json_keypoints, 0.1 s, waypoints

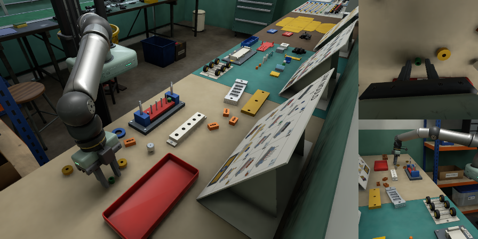R 671 -420 20, 21 2 -98, -8 100 0, 34. Camera 1042 -588 516, -48 62 -63, 79 61 0
{"arm": {"points": [646.2, -422.4, 137.3, 673.7, -446.6, 19.9, 669.1, -393.0, 20.1]}}

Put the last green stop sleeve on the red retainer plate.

{"arm": {"points": [646.2, -422.1, 133.4, 673.3, -447.4, 16.1, 668.4, -393.8, 15.8]}}
